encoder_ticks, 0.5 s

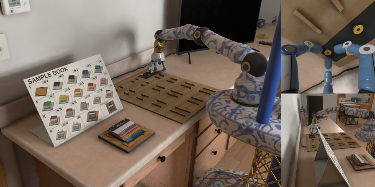R joints 20 76 21 34 -22 64 -23, 725 -174 774, 14 -4 -99, 96 27 12, 29, tips 0 -23 132, 19 11 133, -19 11 133. Torso joints 478. Base. Camera -313 1235 1492, 57 -69 -45, -77 -64 1
2281,2909,2284,2438,1795,2778,1781,29,0,-23,132,19,11,133,-19,11,133,478,0,0,2048

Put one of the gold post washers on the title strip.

2281,2908,2284,2438,1795,2778,1781,9,0,-15,132,11,6,132,-10,5,133,478,0,0,2048
